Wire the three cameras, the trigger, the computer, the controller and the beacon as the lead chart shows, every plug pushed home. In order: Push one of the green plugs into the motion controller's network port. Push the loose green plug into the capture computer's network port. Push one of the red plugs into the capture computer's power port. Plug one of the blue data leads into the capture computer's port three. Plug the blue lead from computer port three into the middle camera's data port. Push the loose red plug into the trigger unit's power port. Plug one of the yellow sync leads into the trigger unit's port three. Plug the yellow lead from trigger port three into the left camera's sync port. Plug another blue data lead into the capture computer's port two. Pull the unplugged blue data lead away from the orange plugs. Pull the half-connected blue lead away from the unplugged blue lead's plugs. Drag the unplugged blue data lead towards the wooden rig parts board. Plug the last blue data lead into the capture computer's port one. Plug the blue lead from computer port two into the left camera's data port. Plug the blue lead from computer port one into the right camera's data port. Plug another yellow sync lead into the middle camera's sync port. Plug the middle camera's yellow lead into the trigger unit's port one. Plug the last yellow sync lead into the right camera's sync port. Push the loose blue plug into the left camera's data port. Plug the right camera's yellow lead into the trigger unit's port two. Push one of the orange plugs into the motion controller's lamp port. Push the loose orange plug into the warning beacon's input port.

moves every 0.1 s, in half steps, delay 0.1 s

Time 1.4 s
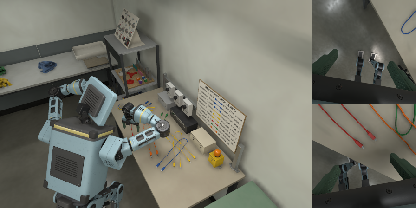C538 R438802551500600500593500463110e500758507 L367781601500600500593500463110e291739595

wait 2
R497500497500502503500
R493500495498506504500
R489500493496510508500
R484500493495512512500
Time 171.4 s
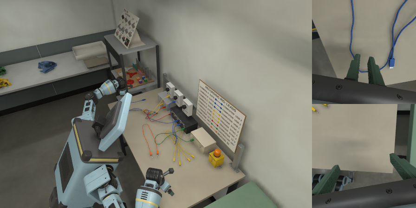C538 R501794421526594523565500424110e459766341 L413808659507600500501500400018e351767610

hold
hold
hold
hold
L512498490
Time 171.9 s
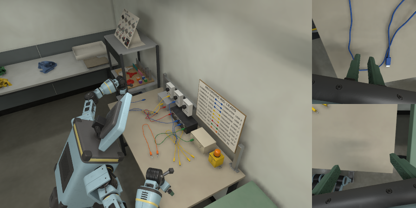C538 R501794421526594523565500424110e459766341 L413807658507600500501500400018e351767610

L529496478500504500500
L550498463500514500500
L565504453500522500500
L570510446500528500500
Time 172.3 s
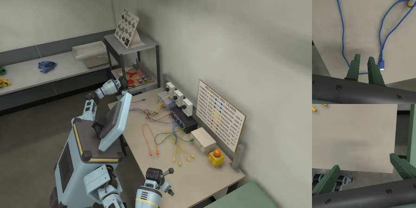C538 R501794421526594523565500424110e459766341 L421807652507600499495500400018e353767611

L570516446500530500500e538498505
L564528451500526500500e537500503
L554536459499518498500e527506501
L538534470499510498500
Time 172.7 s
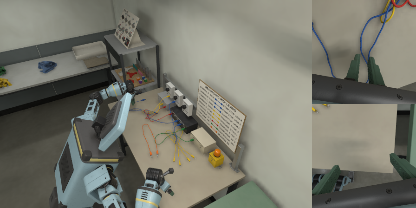C538 R501794421526594523565500424110e459766341 L436812640506600498474500403018e362768611

L523520483
L509508495
L502502499
hold
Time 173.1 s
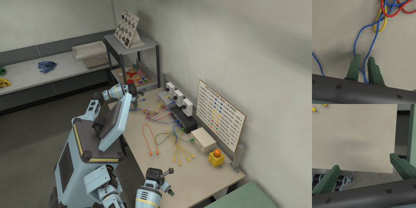C538 R501794421526594523565500424110e459766341 L439815638507600498472500404018e364768611

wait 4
L498500501
hold
hold
hold
L499506498500506500500
L499514496500512500500
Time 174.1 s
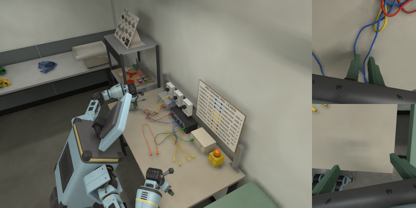C538 R501794421526594523565500424110e459766341 L439815638507600498472500404018e364769611

L496522493500520500500
L495526491500524500500
L495526491500522500500
L496524493500516500500
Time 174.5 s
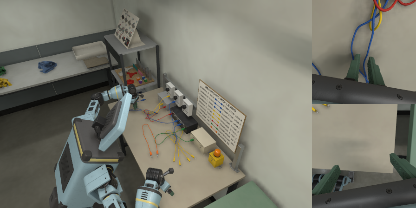C538 R501794421526594523565500424110e459766341 L438820637506600497458500409018e363770611

L499522496500510500500
L500522497
L500518500
L500516500
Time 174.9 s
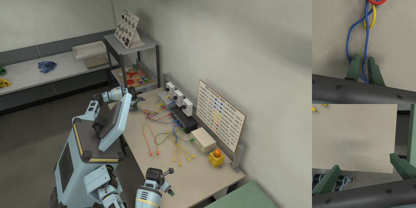C538 R501794421526594523565500424110e459766341 L438825636506600497453500412018e362771611

L500510500
hold
hold
L500500500500500500482
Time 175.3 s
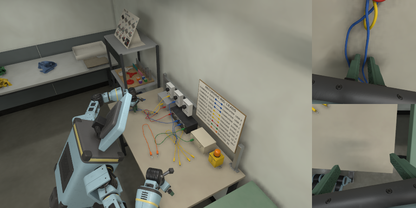C538 R501794421526594523565500424110e459766341 L438826636506600497453500412018e362772611

hold
hold
hold
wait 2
L500486500
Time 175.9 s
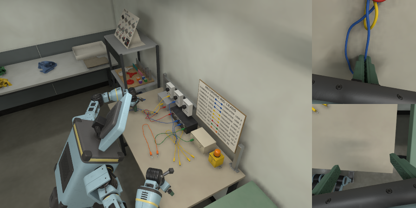C538 R501794421526594523565500424110e459766341 L438826636506600497453500412003e362772611

L500472500
L493462504
L481458511502500499500
L460462524503500497500
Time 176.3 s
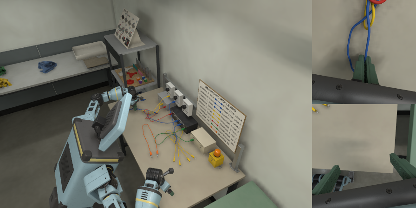C538 R501794421526594523565500424110e459766341 L437820636506600497453500412003e361770611

L441470532502500496500
L433476536502500496500
L432476534503500495500
L432474531506500495500
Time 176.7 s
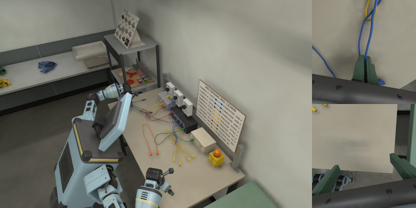C538 R501794421526594523565500424110e459766341 L426814642509600498453503412003e352769610

L431472530506500495500
L431472527506500495500
L437474522506500495500
L453482516
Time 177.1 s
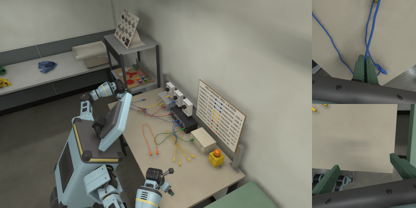C538 R501794421526594523565500424110e459766341 L410808649514599503453509412003e337767607

L472488510502500499500
L488496505
hold
hold
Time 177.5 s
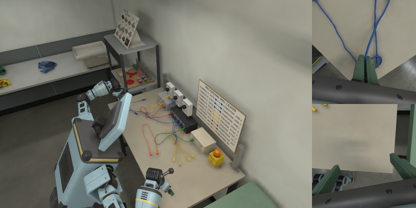C538 R501794421526594523565500424110e459766341 L405806651515599504453511412003e334767606

L500500500
hold
hold
hold
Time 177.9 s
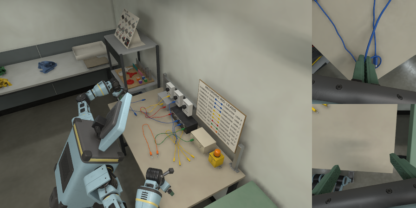C538 R501794421526594523565500424110e459766341 L405806651515599504453511412003e335767606

L502512506498506501500
L506526513497510505500
L510540521492514509500
L512548524492518512500
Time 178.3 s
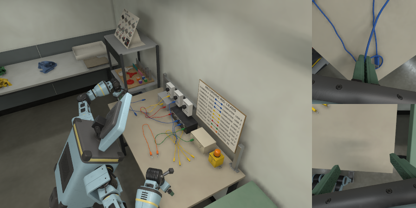C538 R501794421526594523565500424110e459766341 L406809653513599502448508415003e339768607

L510548521495516510500
L507542515497514505500
L506540510498510504500e517500504
L506538508500508503500
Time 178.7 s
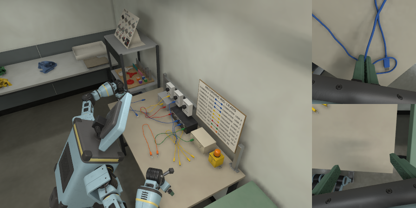C538 R501794421526594523565500424110e459766341 L408819657506600496439501421003e346769609

L507528505500508500500
L503522503
L501512502500502500500
hold
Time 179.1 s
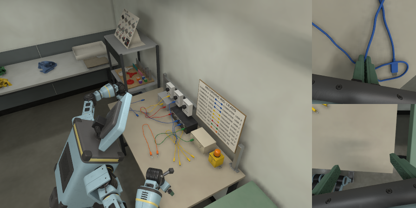C538 R501794421526594523565500424110e459766341 L409825658505600496435500424003e348770610

hold
hold
L500498500500500500515
hold
hold
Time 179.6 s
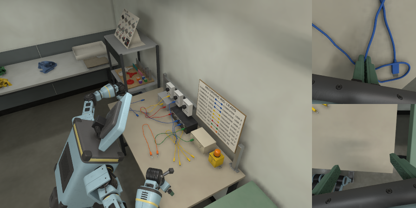C538 R501794421526594523565500424110e459766341 L409825658505600496435500424013e348770610

hold
L504494499
L512484492
L522468486
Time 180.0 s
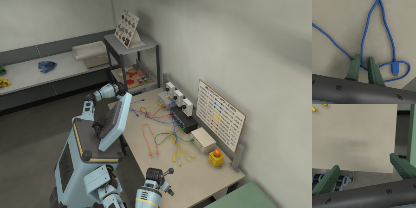C538 R501794421526594523565500424110e459766341 L409825658505600496435500424018e348770610

L530448480
L533436480
L530434483
L522448486
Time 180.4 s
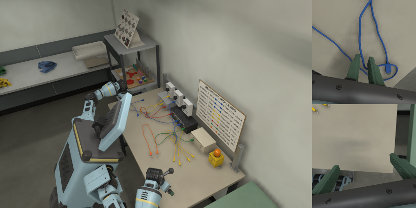C538 R501794421526594523565500424110e459766341 L415813654505600496435500424018e352768610

L515468490
L508484494
L503494497
hold
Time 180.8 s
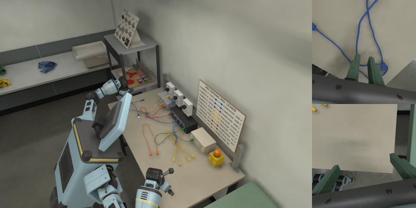C538 R501794421526594523565500424110e459766341 L418806652505600496435500424018e354767611

L500500500
hold
L493498495
L478492490
L460486481
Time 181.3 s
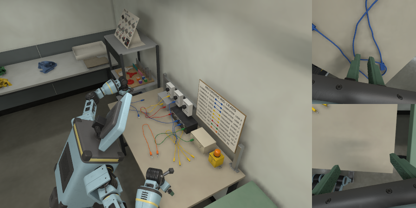C538 R501794421526594523565500424110e459766341 L416806651505600496435500424018e351767610

L443482473
L445484473
L460488481
L480494488
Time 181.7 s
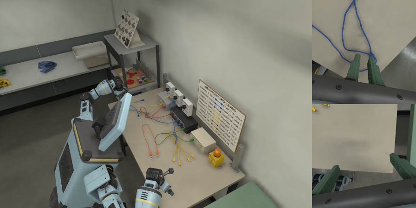C538 R501794421526594523565500424110e459766341 L406803646505600496435501424018e340767608

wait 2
L500500500
hold
B501502498
B505507490
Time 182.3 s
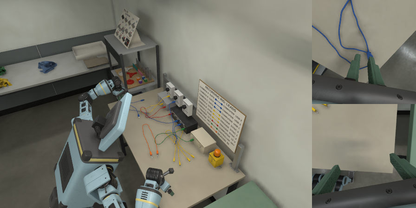C538 R501794421526594523565500424110e459766341 L405802645505600496435500424018e339767608

B510515480
B515522471
B519527464
B521530459
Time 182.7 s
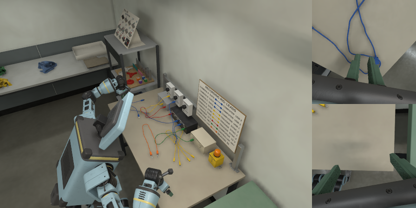C538 R499794421527594521560500420110e451766345 L418802651505600496430500428018e353767620

B522532457
B521531458
B519528462
B516523468
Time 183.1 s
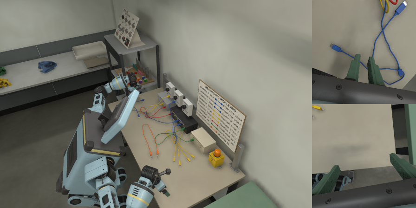C538 R496794422530594517550500413110e438766352 L444802660504600495422500438018e375767637

B511516477
B506508488
hold
hold
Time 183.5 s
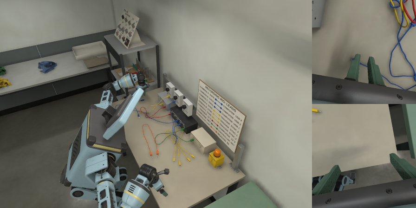C538 R495794422531594515545500411110e434766355 L457803663504600495418500442018e384767642

hold
hold
hold
L497500487493504498513
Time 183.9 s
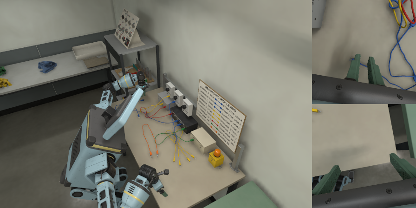C538 R495794422531594515545500411110e435766355 L456802663504600495418500442018e383767642

L494498474486510493500
L489504462478514490500
L486510452474518488500
L484512448471520488500
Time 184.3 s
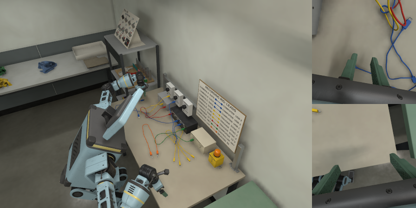C538 R495794422531594515545500411110e435766355 L455803656508598483414498449031e378767642

L483510446470522486500
L483510446470522486500
L482512447470520486500
L483512446470520486500
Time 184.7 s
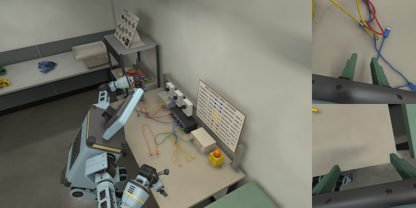C538 R495794422531594515545500411110e435766355 L451805645513591461407497464031e372767641

L482512445473520486500
L479524439475518489500
L478534434478514493500
L483530446483510496500
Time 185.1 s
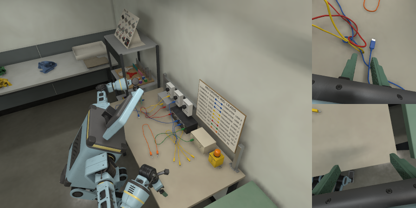C538 R495794422531594515545500411110e435766355 L447810632513580442403500478031e366767639

L491518468490506498500
L497508487
hold
hold
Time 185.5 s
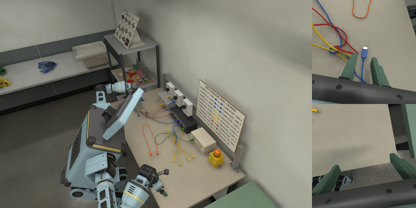C538 R495794422531594515545500411110e435766355 L445813626512576437402500482031e365767639

L500500500
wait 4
L499500498
hold
hold
hold
L501518492500498500500
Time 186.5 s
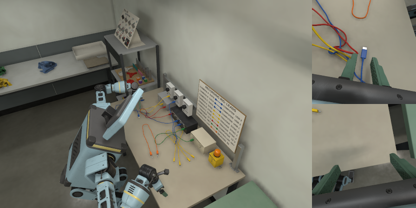C538 R495794422531594515545500411110e435766355 L445813626512576437402500482031e364767639

L502536480
L501542476500498500500
L500538479
L500532484e496508501
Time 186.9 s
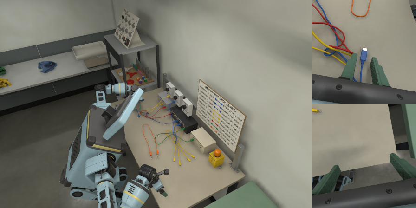C538 R495794422531594515545500411110e435766355 L445819623512576437402500480030e364767639

L501526489
L504520492
L502520493
L500512494
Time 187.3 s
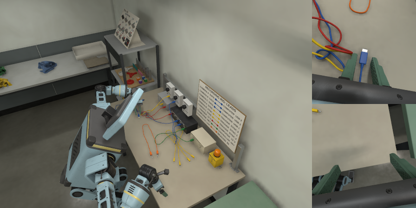C538 R495794422531594515545500411110e435766355 L445825620513576437402500480030e364768639

L499510496501500502470
hold
L497508497500500503500
hold
